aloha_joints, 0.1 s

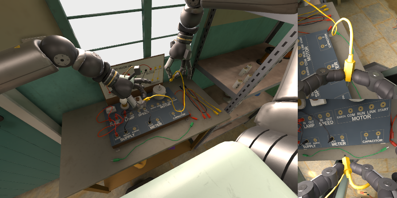R joints 140 50 -133 101 -80 42 -132, 486 -319 314, -11 22 -97, -10 -97 -20, 5, tips 0 -12 144, 23 78 145, 0 10 146, -23 78 145. L joints 96 21 -86 104 -52 28 162, 409 -146 296, -32 -64 -70, -91 42 2, 8, tips 0 16 129, 23 -95 135, 0 -11 130, -23 -96 135. Torso joints 757. Base. Head -24 49. Camera 126 -34 661, 60 -27 -76, -41 -91 0
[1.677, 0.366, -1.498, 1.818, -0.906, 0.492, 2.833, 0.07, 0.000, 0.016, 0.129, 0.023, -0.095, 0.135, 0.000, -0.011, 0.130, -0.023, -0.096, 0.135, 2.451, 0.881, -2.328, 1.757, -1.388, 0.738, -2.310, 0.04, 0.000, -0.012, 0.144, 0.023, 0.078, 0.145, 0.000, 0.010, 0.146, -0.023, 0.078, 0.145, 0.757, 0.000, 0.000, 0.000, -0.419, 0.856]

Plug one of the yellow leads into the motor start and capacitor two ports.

[1.571, 0.285, -1.502, 1.769, -0.844, 0.418, 2.862, 0.00, 0.000, 0.012, 0.127, 0.023, -0.095, 0.135, 0.000, -0.007, 0.128, -0.023, -0.096, 0.134, 2.381, 0.831, -2.401, 1.608, -1.391, 0.711, -2.447, 0.00, 0.000, 0.015, 0.128, 0.023, 0.078, 0.145, 0.000, -0.031, 0.118, -0.023, 0.078, 0.145, 0.757, 0.000, 0.000, 0.000, -0.418, 0.856]
